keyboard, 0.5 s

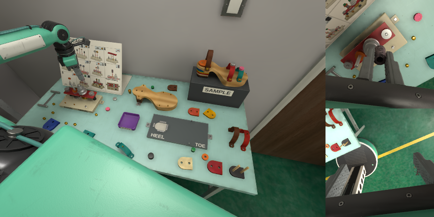R 569 138 130, 0 100 0, 89 0 -46, 110. L -406 476 575, 1 100 0, 45 0 -89, 18. Base. Head 27 52. Camera 660, 0 79 61, 100 0 0

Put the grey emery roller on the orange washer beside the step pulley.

L> a76 f10 w9 e1 x18
